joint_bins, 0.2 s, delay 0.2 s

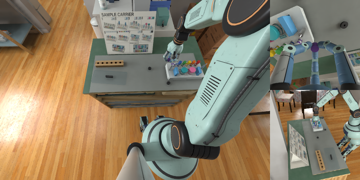R joints 8 23 102 2 47 -50, 472 -65 954, 0 0 -100, 75 66 0, 18, tips 0 -17 146, 15 8 146, -14 8 146. Torso joints 270. Base. Camera 29 207 1493, 36 -2 -93, -4 -100 0

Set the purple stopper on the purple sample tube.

136 130 124 129 130 119 5 128 128 128 128 128 128 128 128 128 128 128 128 128
